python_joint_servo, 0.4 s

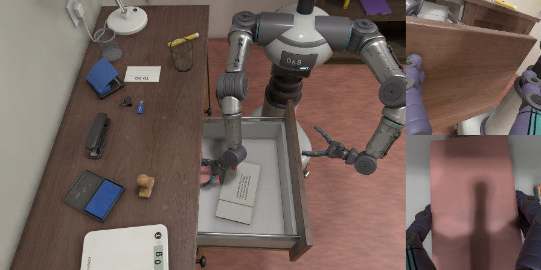R joints 89 4 14 55 104 52 40, 432 -266 33, 15 -60 -79, -97 -24 0, 64, tips 0 -37 97, 8 38 97, -8 38 97. L joints 95 26 28 71 35 -85 -41, 321 75 177, -37 -93 -7, -92 35 20, 83, tips 0 50 96, 8 -49 97, -8 -49 97. Torso joints 155. Camera 884 -142 1054, -52 -13 -85, -17 98 -5
right.servo_j([1.559, 0.070, 0.251, 0.966, 1.811, 0.903, 0.706])
right.gripper.move(0.064)
right.move_thumb(0.000, -0.037, 0.097)
right.move_index(0.008, 0.038, 0.097)
right.move_middle(-0.008, 0.038, 0.097)
left.servo_j([1.653, 0.449, 0.489, 1.240, 0.616, -1.479, -0.712])
left.gripper.move(0.083)
left.move_thumb(0.000, 0.050, 0.096)
left.move_index(0.008, -0.049, 0.097)
left.move_middle(-0.008, -0.049, 0.097)
torso.move(0.155)

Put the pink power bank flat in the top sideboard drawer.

right.servo_j([1.452, 0.069, 0.268, 0.820, 1.829, 0.915, 0.661])
right.gripper.move(0.066)
right.move_thumb(0.000, -0.039, 0.097)
right.move_index(0.008, 0.039, 0.097)
right.move_middle(-0.008, 0.039, 0.097)
left.servo_j([1.652, 0.449, 0.489, 1.238, 0.616, -1.480, -0.712])
